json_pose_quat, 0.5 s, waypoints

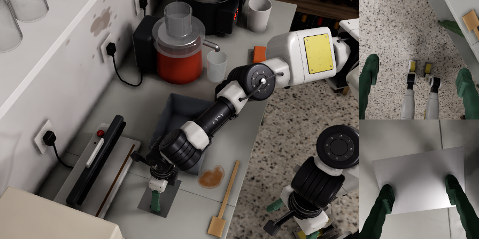R 782 -225 17, 6 -6 -100, -71 -71 0, 84. L 580 113 257, 0 0 -100, 0 -100 0, 124. Camera 943 327 1159, -24 -56 -80, -91 42 -2
{"right": {"position": [0.782, -0.225, 0.017], "rotation": [0.016, 0.923, -0.382, 0.041], "gripper": 0.084}, "left": {"position": [0.580, 0.113, 0.257], "rotation": [0.002, 1.000, 0.000, 0.001], "gripper": 0.124}}

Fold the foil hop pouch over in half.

{"right": {"position": [0.764, -0.218, 0.010], "rotation": [0.000, 0.924, -0.382, 0.001]}, "left": {"position": [0.581, 0.112, 0.256]}}
